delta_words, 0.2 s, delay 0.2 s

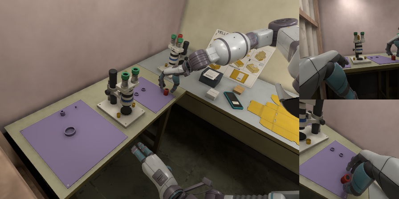R 182 583 795, 0 100 0, -78 0 62, 44, tips 21 26 153, 34 90 154, 9 90 154. L 87 606 341, -5 74 68, 78 46 -43, 119, tips 21 14 152, 30 -130 154, 6 -130 154. Base. Camera 636, 8 65 75, 99 -13 0

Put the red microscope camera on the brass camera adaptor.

R down 12 near 1 tipaway 0 open 1t500500500i499500500m500500500 L right 0t500500500i500500500m500500500 B500500500
